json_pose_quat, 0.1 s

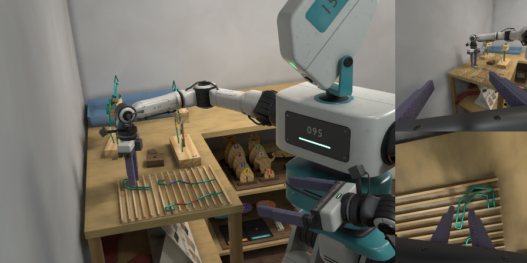R 337 -646 872, 1 0 -100, -73 -69 -1, 32. L 349 54 1089, 16 -98 -15, -98 -17 8, 128. Base. Camera 1067 683 1639, -57 -73 -37, -77 64 -7
{"right": {"position": [0.337, -0.646, 0.872], "rotation": [0.003, -0.918, 0.396, -0.002], "gripper": 0.032}, "left": {"position": [0.349, 0.054, 1.089], "rotation": [0.441, 0.597, -0.469, 0.479], "gripper": 0.128}, "base": [0.000, 0.000, 0.000]}

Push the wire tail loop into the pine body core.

{"right": {"position": [0.336, -0.646, 0.858]}}
